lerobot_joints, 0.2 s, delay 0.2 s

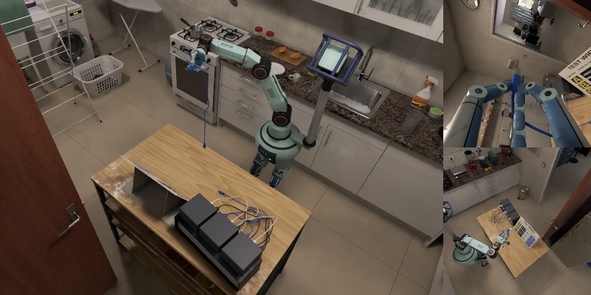R joints 64 20 57 93 91 109, 471 -323 691, 88 46 -5, -12 12 -99, 6, tips 0 -17 146, 7 5 145, -3 7 142. Torso joints 291. Base. Camera 1480 641 1574, -56 -41 -72, -64 77 6
{"j1.pos": 63.8, "j2.pos": 19.7, "j3.pos": 57.2, "j4.pos": 93.5, "j5.pos": 90.7, "j6.pos": 109.5, "grip.pos": 5, "thumb_x.pos": 0.0, "thumb_y.pos": -17.1, "thumb_z.pos": 146.2, "index_x.pos": 7.2, "index_y.pos": 5.1, "index_z.pos": 145.5, "middle_x.pos": -3.0, "middle_y.pos": 7.0, "middle_z.pos": 141.9, "t1.pos": 290.9, "forward.pos": 0.0, "left.pos": 0.0, "turn_left.pos": 0.0}

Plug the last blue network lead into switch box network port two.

{"j1.pos": 63.8, "j2.pos": 19.7, "j3.pos": 57.2, "j4.pos": 93.5, "j5.pos": 90.7, "j6.pos": 109.5, "grip.pos": 0, "thumb_x.pos": 0.0, "thumb_y.pos": 0.5, "thumb_z.pos": 137.3, "index_x.pos": -11.8, "index_y.pos": -6.1, "index_z.pos": 131.5, "middle_x.pos": 6.5, "middle_y.pos": -3.3, "middle_z.pos": 134.3, "t1.pos": 290.9, "forward.pos": 0.0, "left.pos": 0.0, "turn_left.pos": 0.0}
